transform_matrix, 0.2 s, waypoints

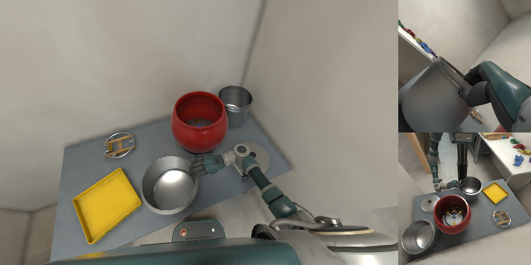R 329 -6 174, -13 76 -63, -25 59 76, 5, tips 17 40 123, 20 62 125, 3 58 125, -13 62 122, -28 62 109. Base. Head -4 56. Camera 124 -8 817, 56 -4 -83, -7 -100 0
matrix: -0.958 -0.254 -0.133 0.329 -0.263 0.593 0.761 -0.006 -0.115 0.764 -0.635 0.174; gripper: 0.005; thumb: 0.017 0.040 0.123; index: 0.020 0.062 0.125; middle: 0.003 0.058 0.125; ring: -0.013 0.062 0.122; little: -0.028 0.062 0.109
base: 0.000 0.000 0.000
head: -0.070 0.976

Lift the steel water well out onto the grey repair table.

matrix: -0.958 -0.253 -0.135 0.329 -0.261 0.572 0.777 -0.007 -0.120 0.780 -0.614 0.166; gripper: 0.000; thumb: 0.018 0.080 0.097; index: 0.019 0.033 0.112; middle: 0.004 0.047 0.119; ring: -0.012 0.054 0.119; little: -0.027 0.060 0.108
base: 0.000 0.000 -0.001
